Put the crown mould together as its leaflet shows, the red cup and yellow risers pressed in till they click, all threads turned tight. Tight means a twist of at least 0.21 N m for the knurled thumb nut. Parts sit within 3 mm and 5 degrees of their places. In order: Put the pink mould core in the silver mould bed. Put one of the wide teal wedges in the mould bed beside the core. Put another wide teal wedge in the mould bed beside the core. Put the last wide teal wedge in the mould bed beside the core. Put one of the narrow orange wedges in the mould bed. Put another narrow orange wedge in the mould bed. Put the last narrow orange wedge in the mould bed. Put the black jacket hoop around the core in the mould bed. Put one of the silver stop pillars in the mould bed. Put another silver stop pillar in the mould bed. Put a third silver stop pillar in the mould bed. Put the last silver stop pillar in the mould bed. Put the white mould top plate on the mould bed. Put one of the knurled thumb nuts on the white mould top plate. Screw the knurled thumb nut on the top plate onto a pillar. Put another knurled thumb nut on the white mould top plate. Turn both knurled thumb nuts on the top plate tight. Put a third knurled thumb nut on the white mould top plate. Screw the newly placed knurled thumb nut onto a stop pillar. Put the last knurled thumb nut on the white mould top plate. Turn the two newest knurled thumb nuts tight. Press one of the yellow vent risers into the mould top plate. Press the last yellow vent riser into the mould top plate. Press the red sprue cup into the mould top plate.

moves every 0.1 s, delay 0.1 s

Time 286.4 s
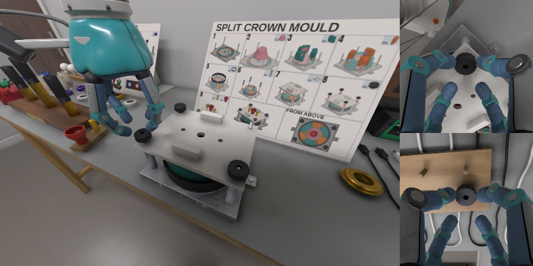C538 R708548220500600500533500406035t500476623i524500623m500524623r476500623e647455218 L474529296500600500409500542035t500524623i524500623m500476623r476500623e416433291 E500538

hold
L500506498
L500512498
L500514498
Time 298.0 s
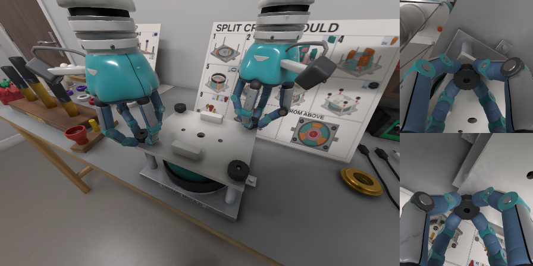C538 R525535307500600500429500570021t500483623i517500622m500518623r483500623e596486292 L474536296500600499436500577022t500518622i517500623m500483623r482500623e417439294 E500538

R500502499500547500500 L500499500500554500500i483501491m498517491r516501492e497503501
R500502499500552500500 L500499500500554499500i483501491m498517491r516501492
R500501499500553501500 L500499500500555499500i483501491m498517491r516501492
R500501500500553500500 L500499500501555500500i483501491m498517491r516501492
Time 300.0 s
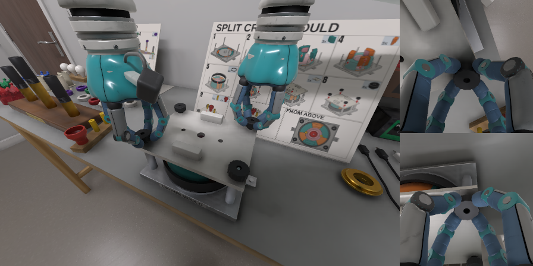C538 R525535307500600500503500400021t500483623i517500622m500518623r483500623e596491291 L474536296500600499472499404022t500518622i518500623m500483623r482500623e412447295 E500538

R500501498500553499500e501496501 L500498499500555499500t500487494i480501489m498520489r519501490
R500501499500553499500 L499498499501554500500t500490495i484501492m498517491r516501492
R500501499500553500500 L499498499501554500500i484501492m498517491r516501492
R500501498500553500500 L500498499500555500500t500489495i482501491m498518491r517501492e500501500
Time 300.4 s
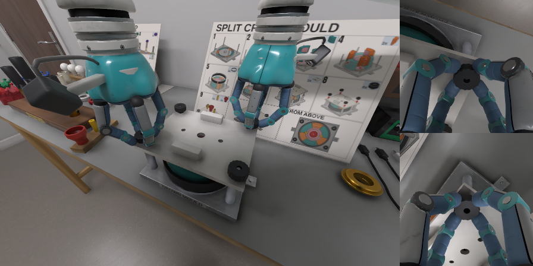C538 R525535307500600500431500428021t500483623i517500622m500518623r483500623e596491291 L474537296500600500410500456022t500518622i518500623m500483623r482500623e411448295 E500538

R500501499500552500500 L499498499500542500500t500487494i480501489m498520489r519501490
R500501499500552500500 L499498499500520500500t500487493i479501488m498521488r521501489
R500501499500541500500 Lt500486493i478501488m498523487r522501488
R500501499500520500500 Lt500485492i477501487m498524486r523501487
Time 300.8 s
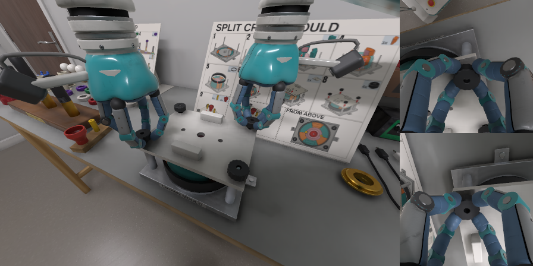C538 R525535307500600500400500491021t500483623i517500622m500518623r483500623e595495290 L474536296500600499400500493022t500518622i517500622m500483623r482500623e411448295 E500538

R500501499500506500500 Li477501487m498524486r523501487
Li477501487m498524486r523501487
Li477501487m498524486r523501487
Rt500509496i488499495m500487494r512499494 Lt500492496i488500494m499513494r512500494
R500501499500499500500t500501500i499500500m500499500r501500500 L500498500500499500500t500501500i499500500m500501500r501500500
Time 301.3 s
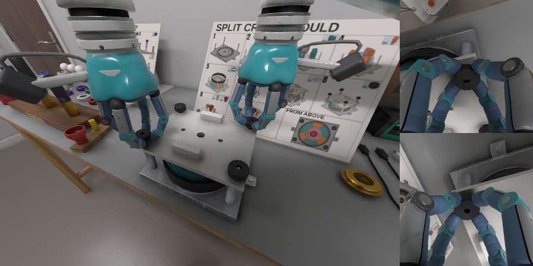C538 R525535307500600500400500496021t500483623i518500622m500518623r483500623e595496289 L474536296500600499400500493022t500518622i517500623m500483623r482500623e411448295 E500538

R500502499500498500500t500498500i501500500m500501500r499500500 L500498500500498500500t500502500i501500500m500499500r499500500
R500502499500497500500t500497500i503500500m500502500r498500500 L500498499500496500500t500503500i502500500m500497500r497500500
R500502499499485500500t500496500i503500500m500503500r497500500 L500499499500484500500i502500500
R500501499499464500500 L500499500500464500500
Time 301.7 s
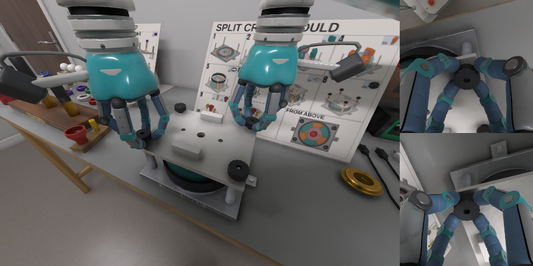C538 R525536307500600499401500485027t500480623i520500623m500520623r480500623e595495289 L474536296500600499402500482028t500521622i520500623m500480623r479500623e411448295 E500538

R500499499500450500500m500502500r498500500 L500499499500450500500i501500500r499500500e502497500
R500498499500447500500r498500500 L500498499500446501500
R500498499500446500500t500499500i501500500m500501500 L500498499500445501500i501500500m500499500r499500500
R500499499500446500500 L500499499500445500500t500501500i502500500m500498500e501499500
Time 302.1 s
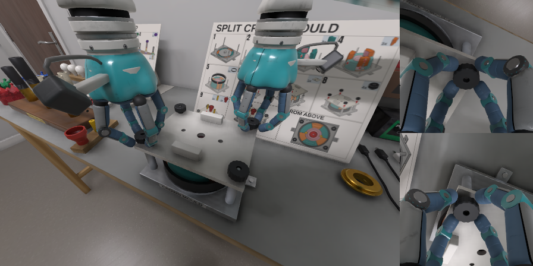C538 R525536307500600499440500420031t500478623i522500623m500522623r478500623e596491291 L474536296499600499443499418029t500521622i521500623m500479623r478500623e412447295 E500538

R500499499500445500500i501500500r499500500 L500499499500445500500r499500500
R500498499500445500500 L500499499500446500500t500501501i502500500r499500500e502496499
R500498499500446500500 L500499499500446500500t500501501m500499500
R500498499500446500500 L500498499500446500500
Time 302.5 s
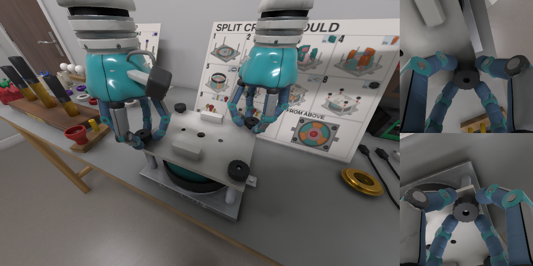C538 R525535307500600500519500402032t500477623i523500623m500523623r477500623e597486292 L474536296500600499523499403032t500523623i523500623m500477623r477500623e412445294 E500538

R500499499500446500500i501500500 L500498499500445500500
R500499499500446500500 L500499499500445500500e502497500
R500499499500445499500 L500499499500445500500
R500498499500445500500 L500499499500445500500
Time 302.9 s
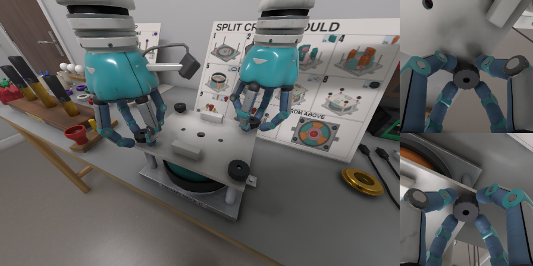C538 R525536307500600500585500447032t500477623i523500623m500523623r477500623e597483292 L474536296500600499587500451032t500523623i523500623m500477623r477500623e413445294 E500538

R500499499499446500500 L500499499500445500500e503496500
R500499499499446500500 L500499499500445500500
R500499499500446500500 L500499499500446500500
R500498499500446500500 L500499499500446500500e503496499
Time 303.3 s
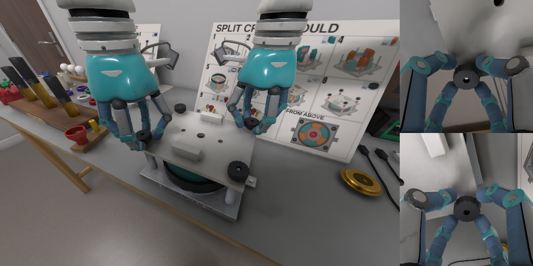C538 R525536307500600500597500526032t500477623i523500623m500523623r477500623e597480293 L474537296500600499595500531032t500523623i523500623m500477623r477500623e413444294 E500538

R500498499500445500500 L500498499500445500500
R501499499499445500500 L500498499500445500500
R500498500499446500500 L500499499500445500500e503496500
R500498500500446500500 L500499500499445500500
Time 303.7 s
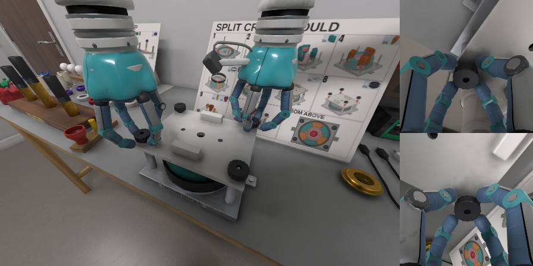C538 R525536307500600499546501589032t500477623i523500623m500523623r477500623e597477293 L474536296500600500541500591032t500523623i523500623m500477623r477500623e415442294 E500538

R500499499500445500500 L500498500499446500500
R500499499500445500500 L500499499500446501500e504495499
R500499499500446500500 L500499499500445501500
R500499499500446500500 L500499499500445500500
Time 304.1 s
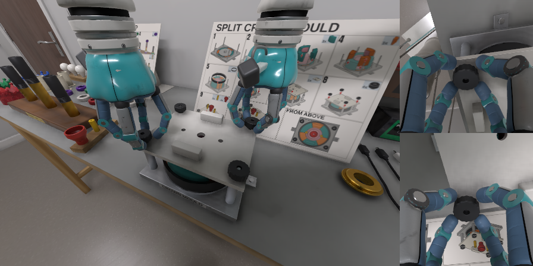C538 R525536307500600500466500594032t500477623i523500623m500523623r477500623e597475294 L474536296500600499461501592032t500523623i523500623m500477623r477500623e416440294 E500538

R500498499499445500500 L500498499500445500500e504494499
R500498499499445500500 L500498499500445500500
R500499499500458500500 L500499499500457500500
R500499499500480500500 L500499499500480500500
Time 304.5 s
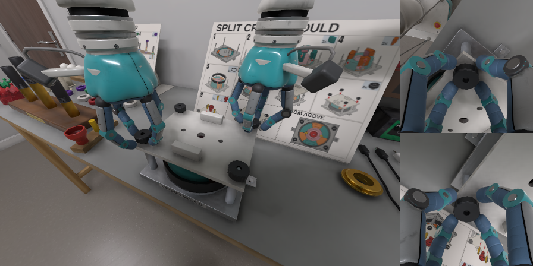C538 R525536307500600499411500546032t500477623i523500623m500523623r477500623e597473294 L474536296500600500408500540032t500523623i523500623m500477623r477500623e417438293 E500538

L500499499500495500500
hold
hold
Rt500505500i496500500m500495500r505500500 L500498499500501500500t500494500i495500500m500505500r504500500
R500499499501501500500 L500498499500502500500
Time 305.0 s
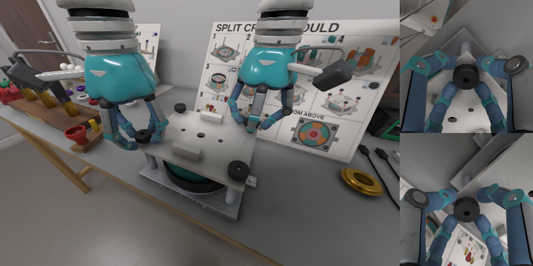C538 R525536307500600499409500542032t500477623i523500623m500523623r477500623e597473294 L474536296500600499407500536032t500523623i523500623m500477623r477500623e418438293 E500538

R500499499501503500500t500505500i496500500m500495500r505500500 L500499499500503500500t500494500i495500500m500505500r505500500
R500499499500507500500t500505500i496500500m500495500r505500500 L500499499500507500500t500498500i495500500m500506500r505500500
R500499499500525500500t500500499i496500501m500500499r501500500 L500499499500525500500t500499499i499500500m500501500r502500500
R500499499500544500500t500500499i495500500m500500499 L500499499500544500500t500492496i490500495m500510495r509500496e499503501
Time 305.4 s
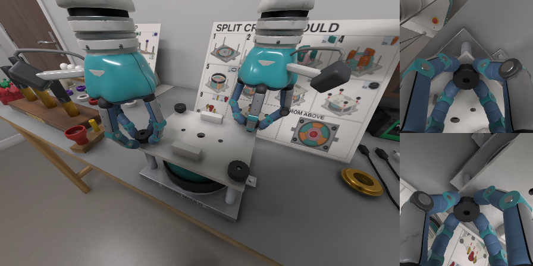C538 R525536307500600500414500551024t500482624i519500623m500519624r481500624e597474294 L474536296500600499411500545024t500519624i519500624m500481624r481500624e417439293 E500538

R500499499500552500500t500506498i495500498m500492497r507500497 L500499499500553500500t500485493i482500490m500519490r517500491
R501499499500554500500t500513495i487500493m500483493r517500492 L500499499501554500500t500481490i475500485m500525485r524500486
R501499499500554500500t500515494i483500491m500480491r520500490 L500498499501555499500i477500486
R500499499501554500500i483500491 L500498499500555500500i477500487
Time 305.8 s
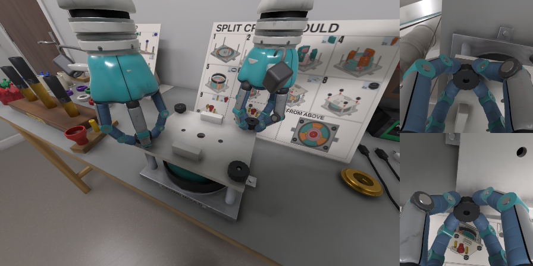C538 R525536307500600499475501597022t500483623i518500623m500519623r482500623e597476293 L474537296500600500470500595021t500517623i517500623m500482623r482500623e415441294 E500538

R500498499501554500500t500514492i481500489m500479489r520500489 L500498499500554500500e499502500
R501498499500555500500t500513494i483500491m500481491r518500491 L500498499500555500500i478500487
R501498499500555500500 L500498499501555500500
R501498499501554500500t500514492i481500489m500479489r520500489 L500498499501555500500
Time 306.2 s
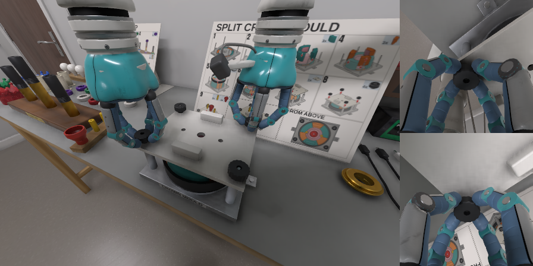C538 R525536307500600499554501584022t500483623i518500623m500518623r483500623e597478293 L474536296500600499550501587021t500517623i517500622m500482623r482500623e415442294 E500538

R501498499501554500500t500516491i479500487m500477487r522500487 L500498499500555500500e498504501
R501498499500554500500t500518490i477500486m500475486r524500486 L500498499500555500500
R501498499500554499500 L500498499500554499500
R501498499501554499500 L500498499500554499500e498502500
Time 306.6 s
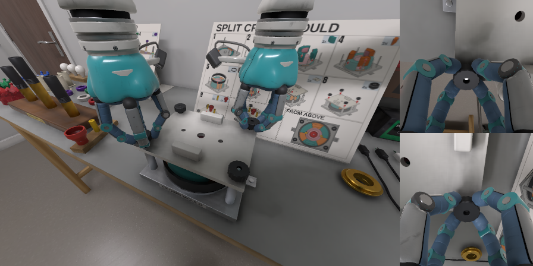C538 R525536307500600499598500519021t500483623i517500623m500518623r483500623e597481293 L474537296500600499598500522021t500517623i517500622m500482623r482500623e413445294 E500538

R501498499501555500500 L500498499501555500500
R501498499501554500500 L500498499501555500500
R501498499500554500500 L500498499500555500500
R501498499500554500500 L500498499500555500500e499501500
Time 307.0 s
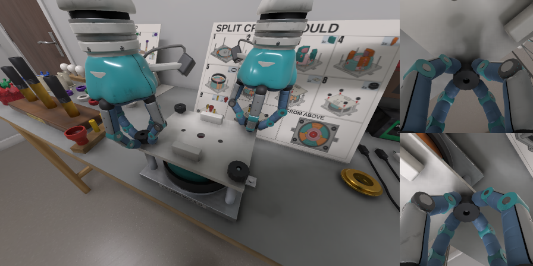C538 R525536307500600500581500441021t500483623i517500623m500518623r483500623e597484292 L474537296500600499582499443021t500517623i517500622m500482623r482500623e413446295 E500538

R501498499501554500500 L500498499501554500500
R501498498501554500500 L500498499501554500500
R500498498500554500500 L500498499500555500500
R500498499500554500500 L500498499500555500500e499501500
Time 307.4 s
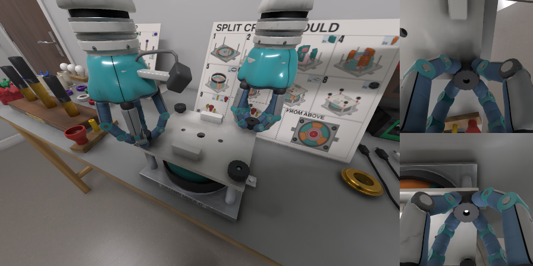C538 R525536307500600500512500401021t500483623i517500623m500518623r483500623e597487291 L474537296500600500514500401021t500517623i517500622m500482623r482500623e412447295 E500538

R500498499500554500500 L500498499500555500500
R500498499500555500500 L500497499500555499500
R500498499500555500500 L500498500500555499500e498502500
R500498499501554499500t500515492i480500489m500479489r521500489 L500498499501555500500
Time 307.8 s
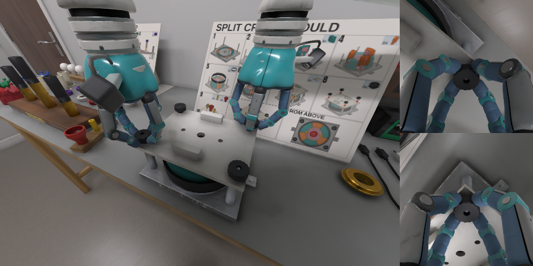C538 R525536307500600499435499424021t500483623i517500623m500518623r483500623e596491290 L474537296500600499436499423021t500517623i517500622m500482623r482500623e411448295 E500538

R500498499501554500500t500513494i484500491m500482491r517500491 L500497499501555500500
R500498499500551500500 L500497499500551500500
R500498499500531500500 L500498499500532500500
R500498499500511500500
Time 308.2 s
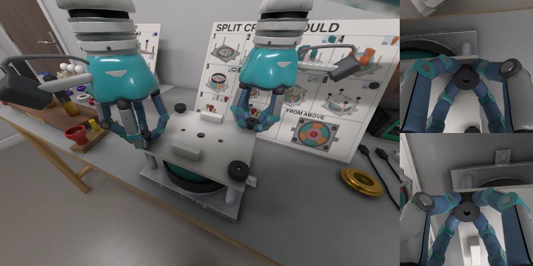C538 R525536307500600499401500489022t500483623i518500623m500518623r483500623e595495289 L474537296500600499401500488021t500517623i517500622m500482623r483500623e411449295 E500538

L500497499
hold
hold
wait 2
L500496499
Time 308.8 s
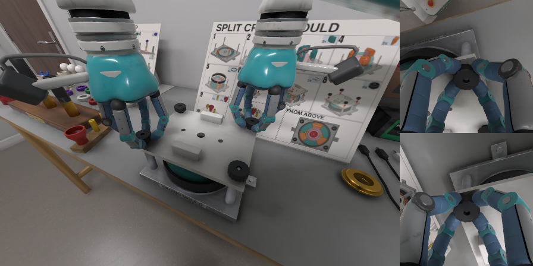C538 R525536307500600499400500493022t500483623i518500623m500518623r483500623e595495289 L474537296500600499400500492021t500517623i517500623m500482623r483500623e411449295 E500538

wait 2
Rt500510496i487500494m500486494r513500494 Lt500487493i483501491m500518490r518501490
R500498499500499500500t500503498i495500498m500495498r505500498 L500497499500499500500t500495498i494500497m500507497r506500497e501495499
R500498499500497500500t500499500i501500500m500501500r499500500 L500497499500498500500t500501500i501500500m500499500r499500500
R500499499500493500500t500498500i502500500m500502500r498500500 L500497499500493500500t500502500i502500500m500498500r498500500
R500499499500475500500t500497500i503500500m500503500r497500500 L500498499500475500500t500503500i503500500m500497500r497500500
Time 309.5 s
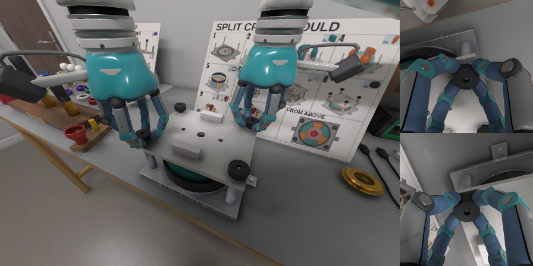C538 R525535307500600499401500489025t500482624i519500623m500520624r481500624e595495290 L474536296500600499401500489025t500519624i519500623m500481623r481500623e411447295 E500538

R500499499500456500500t500496500i504500500m500504500r496500500 L500498499500456500500t500503500i503500500m500497500r497500500
R500499499500448500500t500496500i504500500 L500499499500447500500
R500499499500447500500i502500500 L500499499500445500500t500502500e502497500
R500499499500446500500 L500499499500446500500m500499500
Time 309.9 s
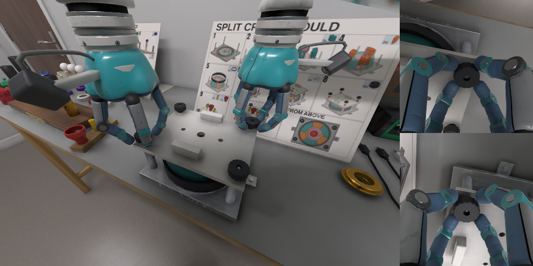C538 R525536307500600500427500432032t500477624i523500623m500523624r477500624e596490291 L474536296500600499428500431031t500522624i522500623m500478623r478500623e411447295 E500538

R500498499500445500500t500500499m500500499 L500499499500446500500i501500500r499500500
R500499498499446500500 L500499499499446500500e502498500
R500499499500446500500 L500499499499445500500
R501498500500446500500 L500499499500445500500
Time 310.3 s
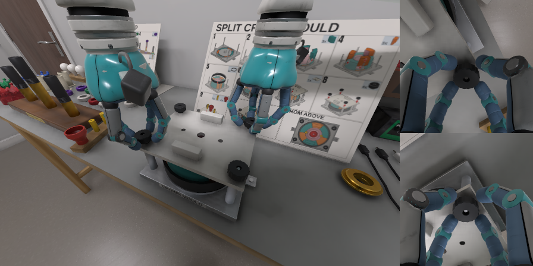C538 R525536307500600499501499400033t500477623i523500623m500523623r477500624e597487291 L474536296500600499502499400032t500523624i523500623m500477623r477500623e412446295 E500538

R500498499500446500500 L500499499500446500500e502496499
R499499499500446500500 L499498499500446500500
R500499499500446500500 L500498499500445501500
R501498499500446500500 L500498499500445501500
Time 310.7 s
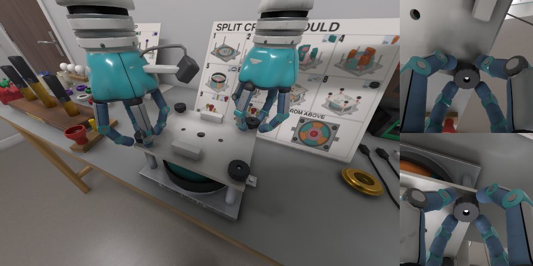C538 R525536307500600500574500432033t500477623i523500623m500523623r477500624e597483292 L474536296500600499575499434032t500523624i523500623m500477623r477500623e413445294 E500538

R500498499500446500500 L500499499500446500500
R500498499500446500500 L500499499500446500500e502496500
R500499499500447500500 L500499499500445500500
R500499499500446500500 L500498499500445500500
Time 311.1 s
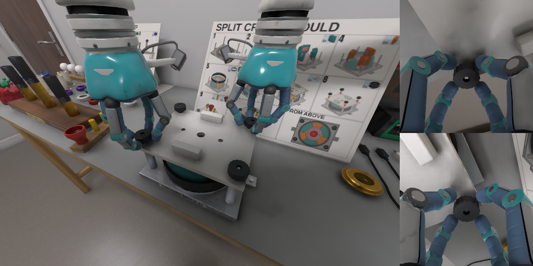C538 R525536307500600500600500507033t500477623i523500623m500523623r477500624e597480293 L474536296500600499599500510032t500523624i523500623m500477623r477500623e414444294 E500538

R500499499499446499500 L500499499500446500500e503496499
R500498499499446499500 L500499499500446500500
R500498499500446500500 L500498499500446500500
R500499499500446501500 L500498499500445500500e503494499
